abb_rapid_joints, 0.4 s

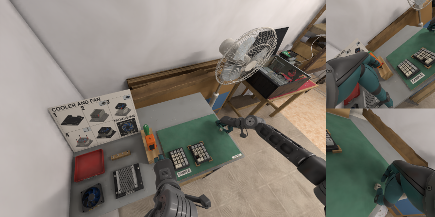R joints 22 60 -40 70 96 -38 -48, 532 -486 23, 0 -1 -100, 87 50 0, 11, tips 17 29 106, 17 65 108, 7 44 74, -10 40 66. L joints 7 -5 -60 130 -31 -115 42, 314 -53 248, 0 0 -100, -100 0 0, 96, tips 15 12 123, 21 -106 124, 4 -106 125, -13 -107 122. Torso joints 574. Base. Camera 231 -17 800, 57 -14 -81, -23 -97 0
T_ROB_R: MoveAbsJ [21.6,60.3,-39.6,69.9,96.0,-38.3,-47.8], vmax, fine, tool0;
T_ROB_R: g_MoveTo 10.6;
T_ROB_R: Set_thumb [17.3,28.7,106.5];
T_ROB_R: Set_index [17.5,64.7,107.8];
T_ROB_R: Set_middle [6.6,43.9,74.3];
T_ROB_R: Set_ring [-9.9,40.2,65.7];
T_ROB_L: MoveAbsJ [7.3,-5.0,-60.2,130.3,-31.1,-115.0,41.6], vmax, fine, tool0;
T_ROB_L: g_MoveTo 96.0;
T_ROB_L: Set_thumb [15.0,12.0,123.1];
T_ROB_L: Set_index [21.1,-105.6,124.2];
T_ROB_L: Set_middle [4.0,-106.2,125.3];
T_ROB_L: Set_ring [-12.6,-106.9,121.5];
Set_torso [574.5];
Set_base [0.0,0.0,0.0];

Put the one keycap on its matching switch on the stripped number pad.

T_ROB_R: MoveAbsJ [21.5,58.9,-39.6,68.2,96.1,-38.0,-49.3], vmax, fine, tool0;
T_ROB_R: g_MoveTo 11.0;
T_ROB_R: Set_thumb [17.3,28.8,106.5];
T_ROB_R: Set_index [17.2,65.1,108.4];
T_ROB_R: Set_middle [6.6,44.0,74.3];
T_ROB_R: Set_ring [-9.9,40.0,65.6];
